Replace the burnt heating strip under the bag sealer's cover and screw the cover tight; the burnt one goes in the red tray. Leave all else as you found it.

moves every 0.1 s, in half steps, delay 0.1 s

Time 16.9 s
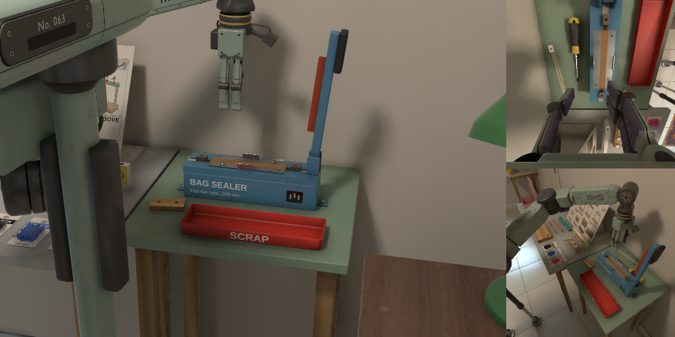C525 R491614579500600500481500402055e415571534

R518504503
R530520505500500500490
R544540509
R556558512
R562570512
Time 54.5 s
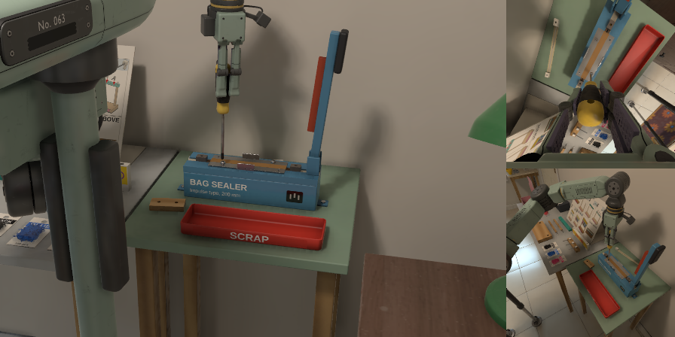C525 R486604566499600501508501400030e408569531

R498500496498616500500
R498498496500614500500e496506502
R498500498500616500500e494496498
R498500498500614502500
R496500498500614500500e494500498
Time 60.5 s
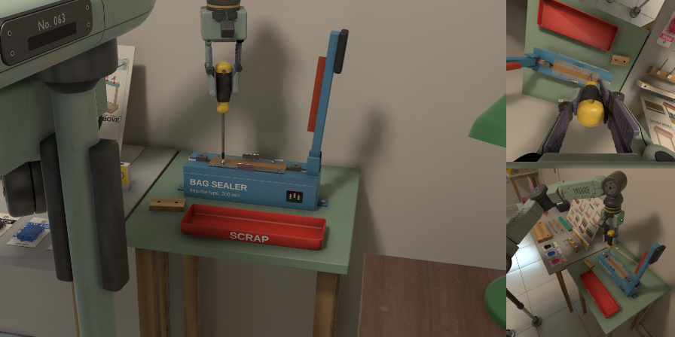C525 R485603565501600501400501509030e405570531

R498500502500566502500
R498498500500524502500
R500500500500504500500
R500500500
R500500500
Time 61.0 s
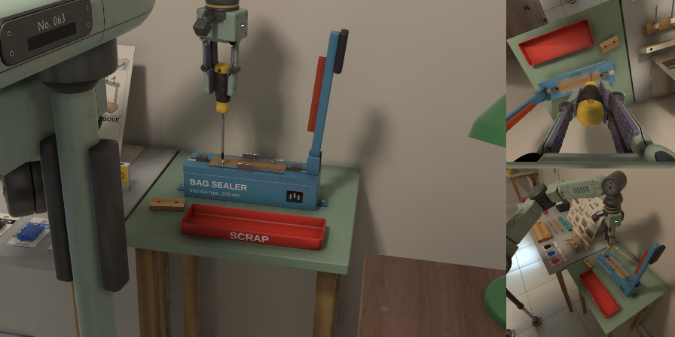C525 R485603565501600501412501547030e405568530

R500508498
R502518498500492500500
R502514500500452500500
R504506500500410500500
R504506500500388500500
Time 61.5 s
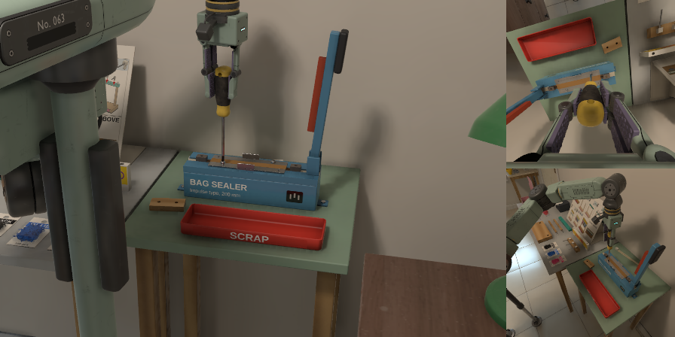C525 R485605565501600501403501525030e405566530

R504506500500384500500
R504506502500384498500
R504506504500382498500e504486494
R504506504500382498500
R504506504500382498500e504500502
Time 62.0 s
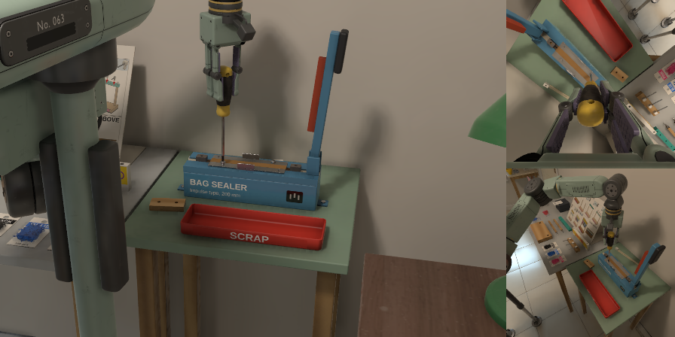C525 R486605565499600501432500426030e406560527

R502506504500384498500e502508506
R502506504500382498500
R500506504500382498500e500504502
R500506504500384500500
R500506504500382500500e500506502
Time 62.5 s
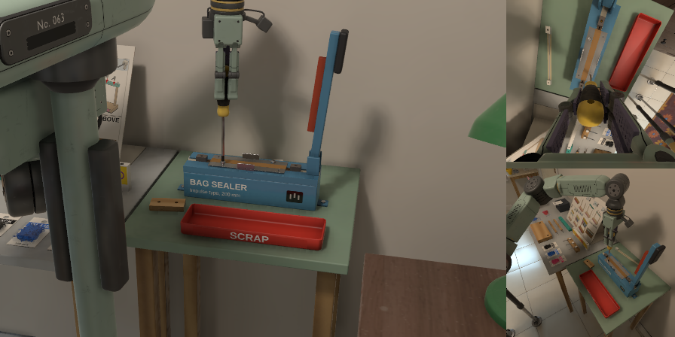C525 R486605566498600500533501405030e408559527

R498506504500382500500e496506502
R498506504500384498500e494504500
R496506502500384498500e494504500
R496506500502384500500e494496496
R496506500500384500500e494504500
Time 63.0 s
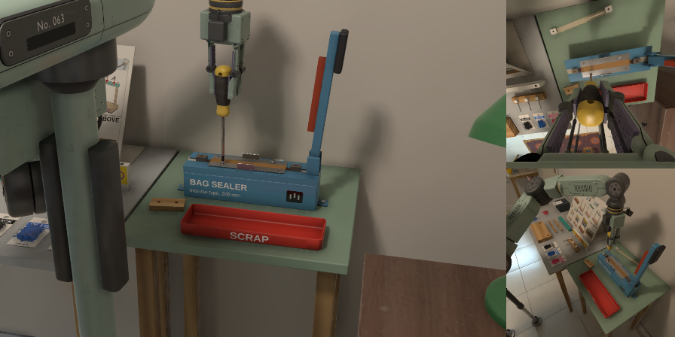C525 R486605566499600499599501484030e407560527

R496506500500382500500e494504500
R498506500500386500500e494508502
R498506500500384500500
R498506498500382500500e492504500
R498506498500382500500e490504500
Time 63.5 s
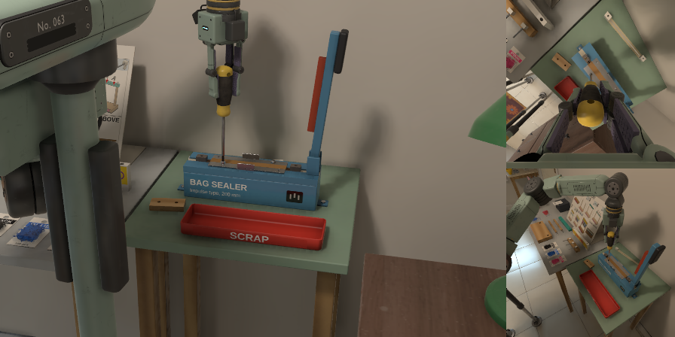C525 R485605566500600499559501581030e405560527

R498506498500392500500
R498506498500430500500
R500506500500474500500
hold
hold
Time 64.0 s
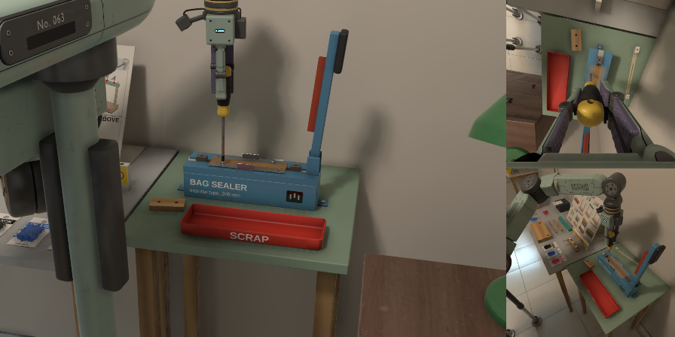C525 R485605566501600499501501600030e405557525

R500500500
R500492500500504500500
R502482500500516500500
R506476500500532500500
R512480500500558500500
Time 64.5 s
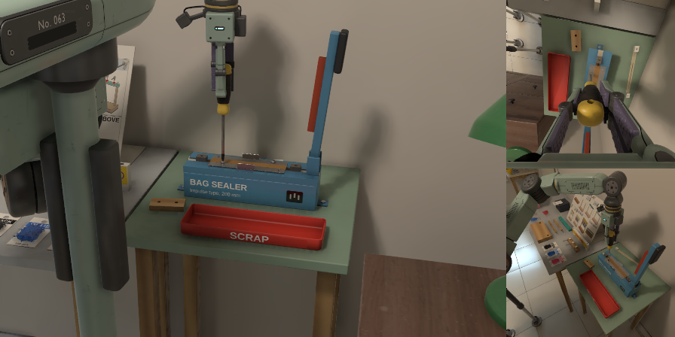C525 R485602566501600499509501600030e406557526

R514488504500580500500
R516494505500598500500
R518500503500604500500
R520500503500608500500e525532521
R518502503500608502500
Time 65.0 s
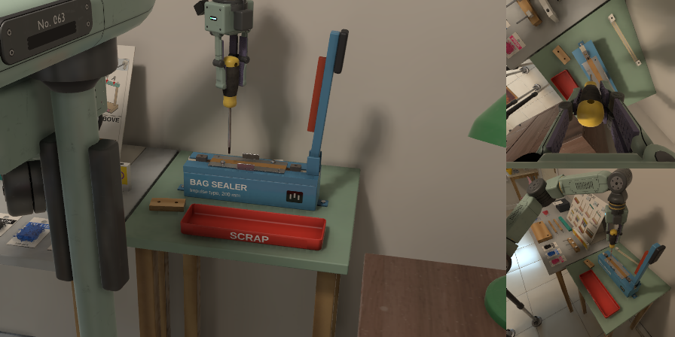C525 R489600566500600498580501560030e411564530

R518502503500610502500
R518502503500610500500
R520500505500612500500
R518500505500610500500e518496501
R518502503500610500500e516494501
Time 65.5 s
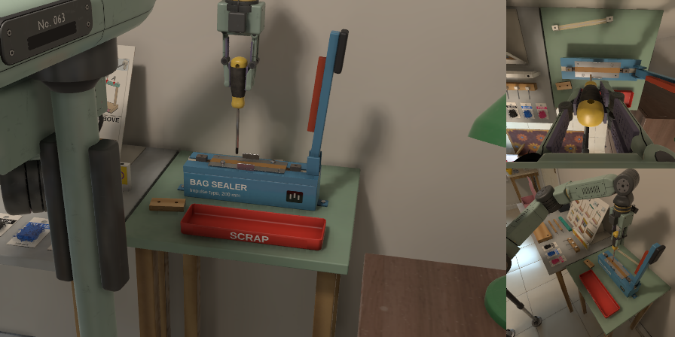C525 R494601567498600499592501462030e418567533

R518500503500608500500
R520502503500608500500e516500503
R520502505502610500500e514492498
R518500503502612500500e514500502
R518500503500610500500
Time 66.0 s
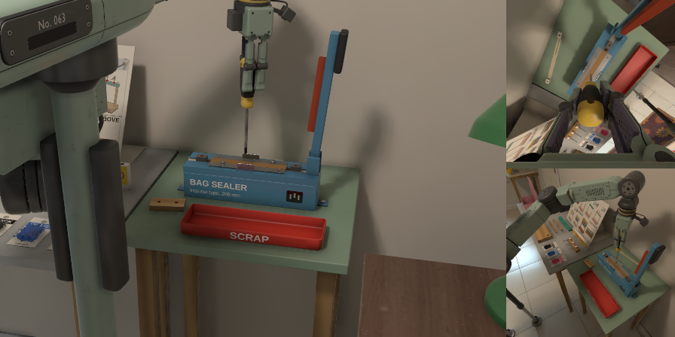C525 R499601568498600501526502403030e421567534

R520502505500610500500
R518502505500610500500e512498500
R518502503502610500500e510492498
R520500503502612500500e512500500
R520502503500610500500e518516507
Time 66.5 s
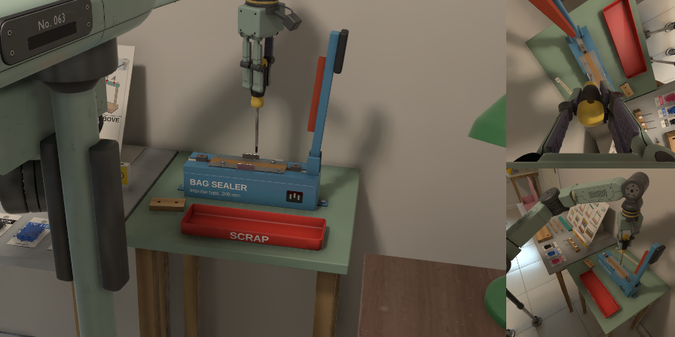C525 R504602569501600503423503436030e425569535

R518502503500608500500e514512504
R518502503500610500500e512494498
R518500503502610500500e514492498
R516498503502600500500
R516502503500588500500
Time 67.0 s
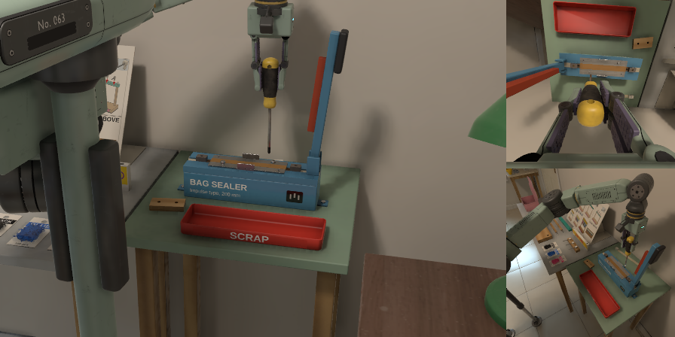C525 R509602570503600502405503531030e430570535

R512502502500568500500
R508500500500544500500
R502498500500520500500
hold
R500500500
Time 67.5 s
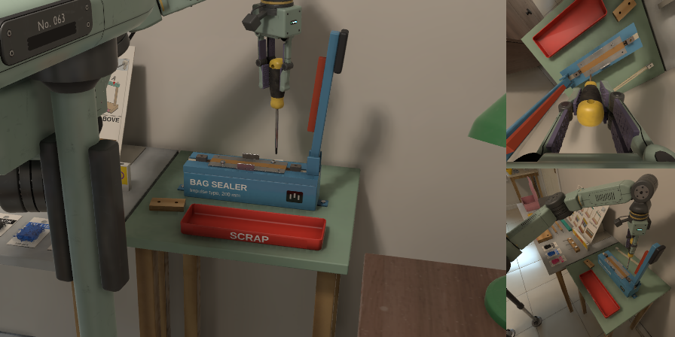C525 R512602571503600500428503570030e432571536

R500500500500500500500
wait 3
R496508496
R490514492
R492514494500500498500
R496510498
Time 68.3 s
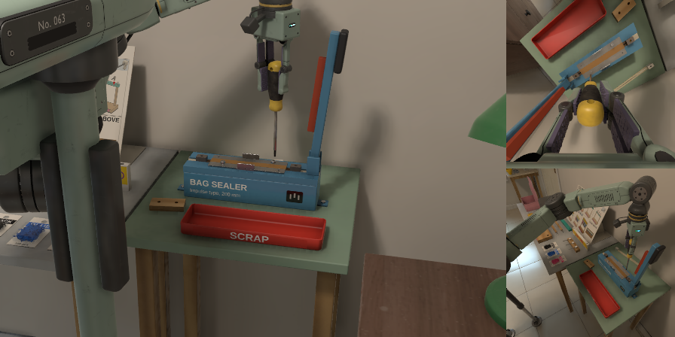C525 R511604570504600500428503570030e429573536

R500510500
R500514500500494502500
R502510498498454500500
R504508498498412500500
R504508500496394500500
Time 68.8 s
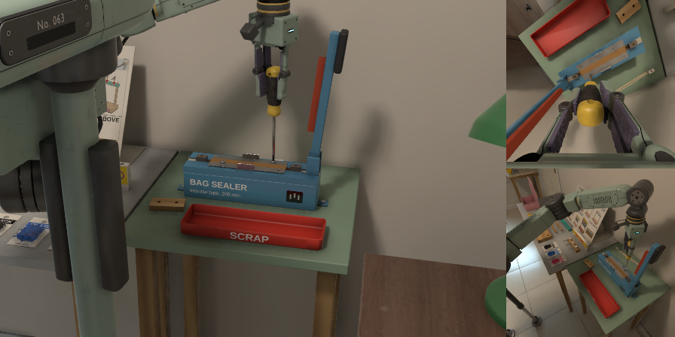C525 R510606569504600501414503551030e429572536

R504508500496388500500
R504506500496386500500
R504506500498386500500
R504504502498388500500
R504504502496390500500
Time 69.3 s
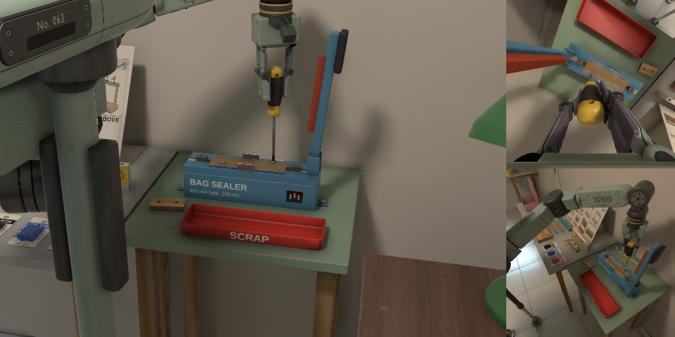C525 R511606569502600501412503452030e430568535

R504506504496390500500
R504506502498388500500
R502506504498388500500
R502506504496388500500
R500506504496388500500
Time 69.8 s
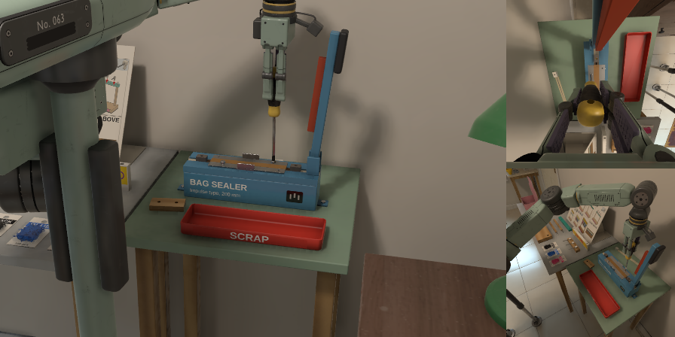C525 R512606570501600500496500400030e431563533

R500506504498386500500
R498506504498388500500
R498506504498386500500e498496498
R498506502498388500500e498504502
R498506502498386500500
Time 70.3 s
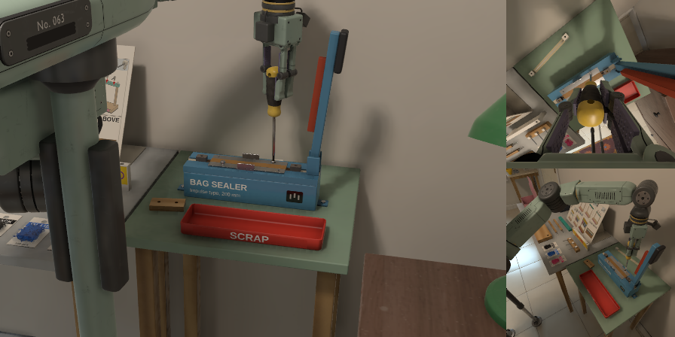C525 R511606571501600499585499448030e431561532

R498506502496390500500e494508504
R496506502496386500500
R496506500496386500500e492500500
R496506498498388500500e492508504
R498506498498386502500
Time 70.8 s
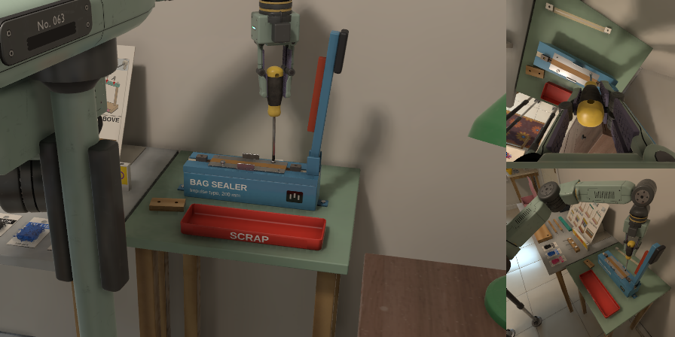C525 R511606571503600498588499547030e430561532

R498506500496396500500e496508506
R498506500498434500500
R500506500
hold
hold
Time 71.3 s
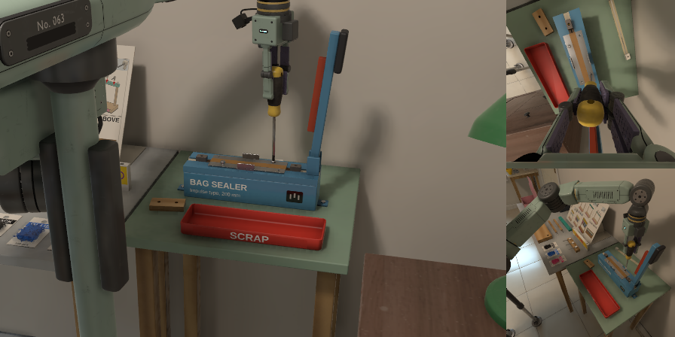C525 R510606571503600498545500589030e429561532

R500496500
R500488500500508500500
R500486502500548500500
R502494502502590500500
R504500502502612500500e510526510
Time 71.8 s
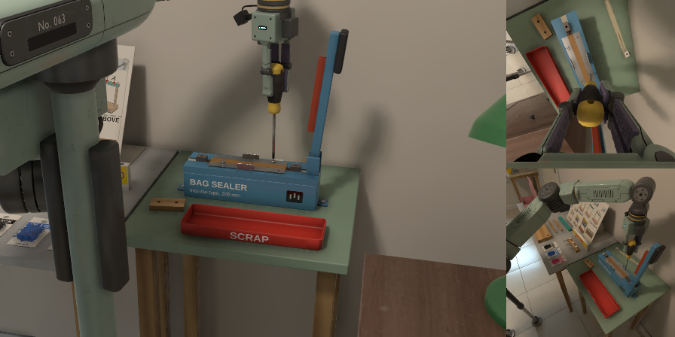C525 R510604571503600498566500575030e430563532

R504500502502614500500
R504500500504614500500
R504500500504616498500
R504498498502616498500
R502500498502614500500
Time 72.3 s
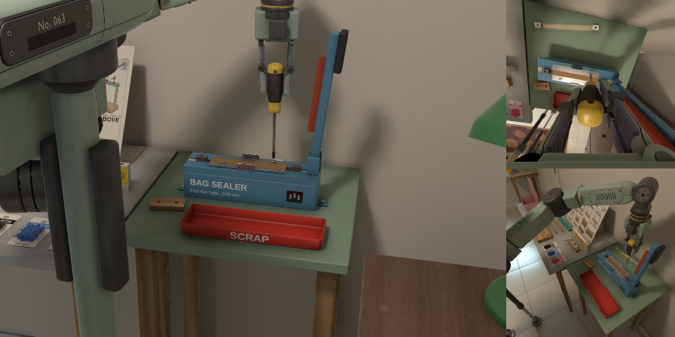C525 R511604571501600498598498478030e432568535

R502500498504616500500
R502500498504614500500
R502500496502614500500
R502500496502614500500
R500500496502616500500e494494498
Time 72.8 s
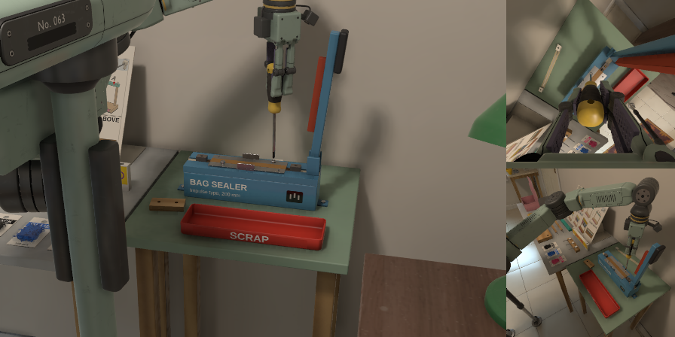C525 R512604570501600500527500404030e433571536

R498498498502616500500
R498498498502614500500
R498502496502616500500
R498500496502616500500e490496498
R498498498502612500500
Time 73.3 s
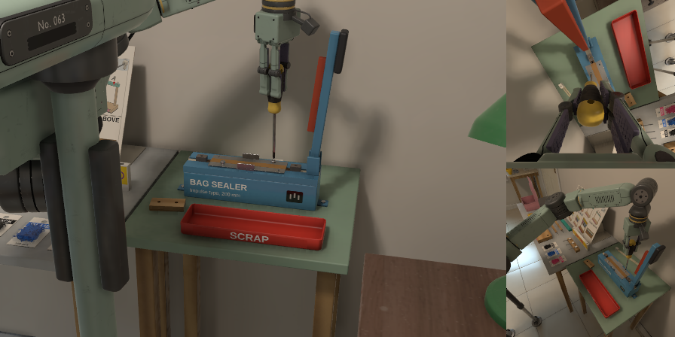C525 R512605569502600501427502432030e431571536

R496498500502614498500
R496500500502616498500
R496502500502614500500e490498498
R496500500504606500500e494484496
R498498502502568500500
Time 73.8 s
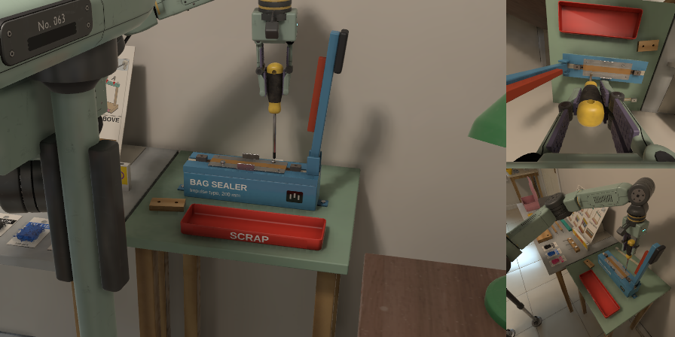C525 R511604569504600500405503531030e429571535

R500500500500526500500
hold
hold
hold
hold
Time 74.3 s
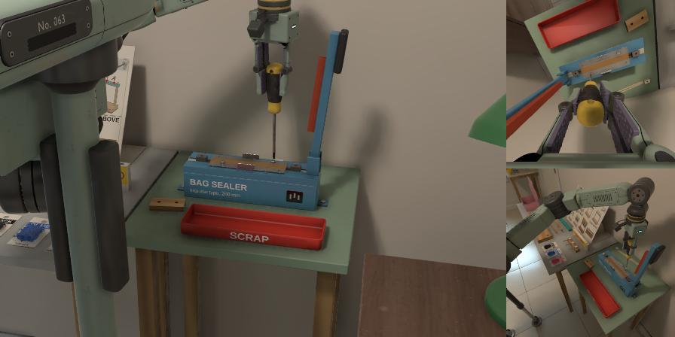C525 R511604569504600500413503550030e429571535

R500500502
R498502502
R498510500
R500516500500492500500
R502512500500452500500
R502506500498410500500
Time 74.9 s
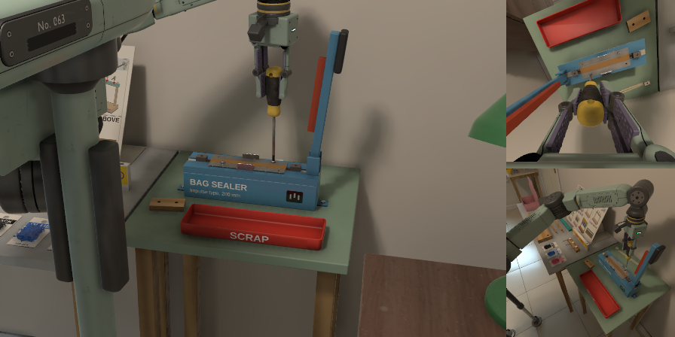C525 R510606569504600501407503536030e429571536

R504506500498388500500
R504506500498384500500
R506506502498382500500
R504506504496384500500
R504506504496382500500
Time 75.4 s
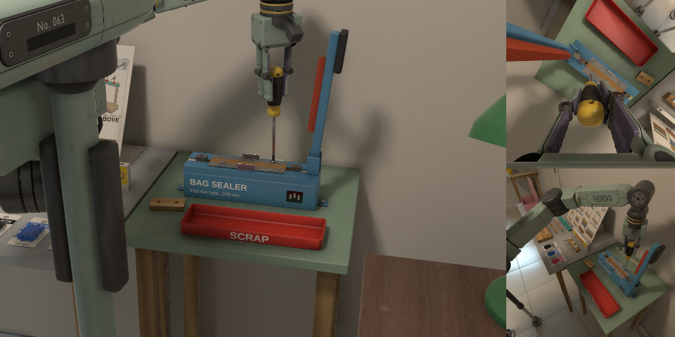C525 R511606570502600501422502437030e430566534

R504506502498382500500e504474490
R504506504498384500500
R502506504498384500500
R500506504498384500500
R500506504498382500500e502496498
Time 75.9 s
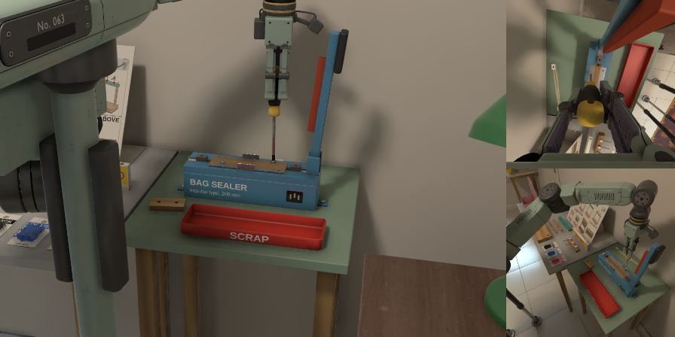C525 R512606570501600500520500402030e431560531

R500506504496384500500e502506502
R498506504496382500500
R498506504498382500500e498502502
R498506502498384500500
R496506502496382500500e494498500
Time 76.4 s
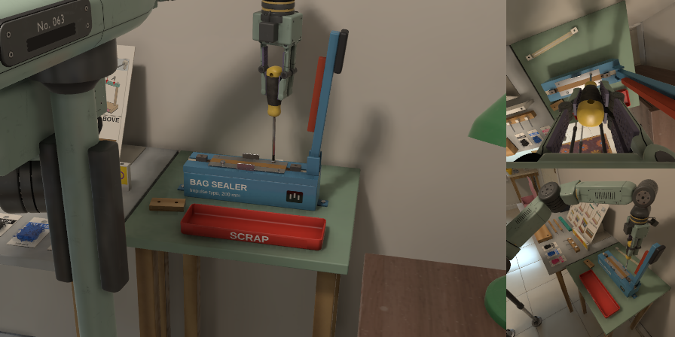C525 R511606571501600499596499471030e432560531

R496506502496382500500e490510504
R496506500496384500500
R498506500496384500500e494506504
R498506498496382502500e490508502
R498504498498392502500
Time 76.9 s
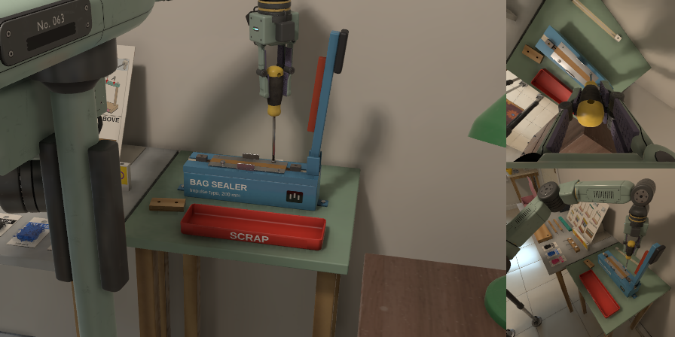C525 R510606571503600498570499572030e430561532

R498496498498432500500
R500488500498482500500
R502486502500544500500
R502492502502592500500
R502500502504612500500
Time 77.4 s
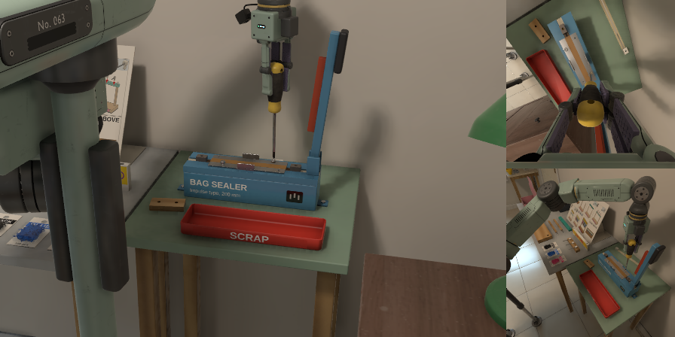C525 R510604571503600497574500568030e430561532

R504500502504614500500
R504500500502614500500
R504500500502614500500
R502500500502616498500
R502500498502614498500
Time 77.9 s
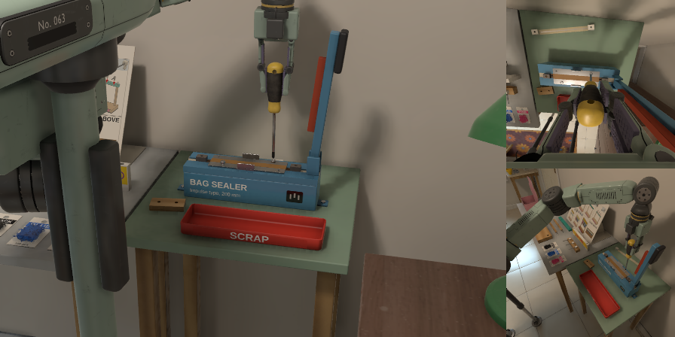C525 R511604571501600498594498467030e432566534

R502500498504614500500
R504498498504614500500
R502500496502616500500
R500500496502614500500
R500500496502616500500
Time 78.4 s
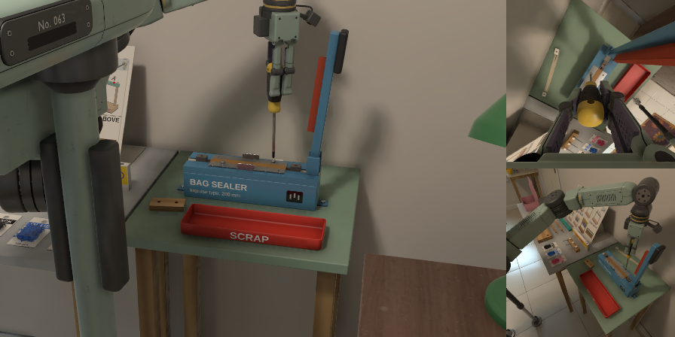C525 R512604570501600500516500401030e433569535

R500498498502616500500
R498500498502614500500
R498500496502616498500e490504502
R496500496502616498500e488490498
R496500498502616500500
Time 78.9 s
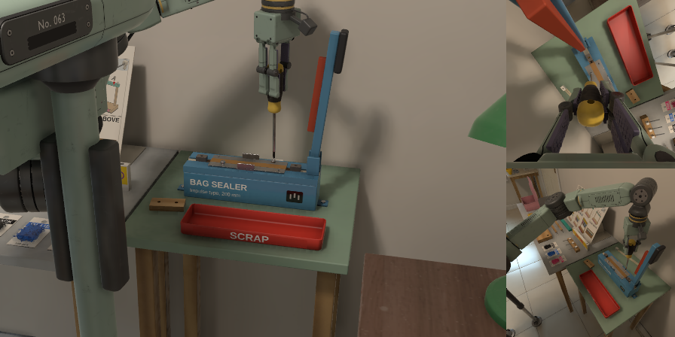C525 R511604570502600501421502439030e431570535

R496500500504616500500
R498500500504618500500
R496500500502616500500e494492498
R496498500502608500500
R498498502502566500500
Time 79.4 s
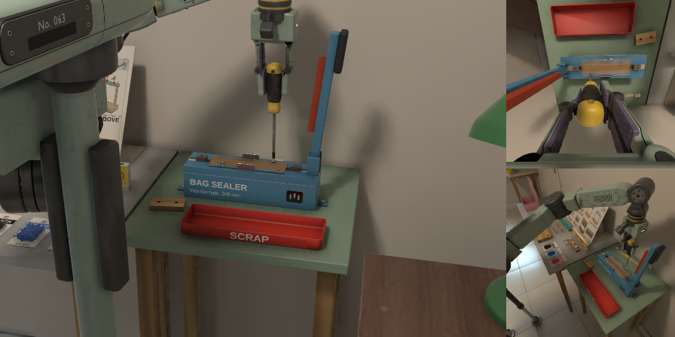C525 R510604570504600501408503540030e429571536

R500500500500524500500
R502500500500504500500
hold
R500502500
R500510498
R500516498500492500500
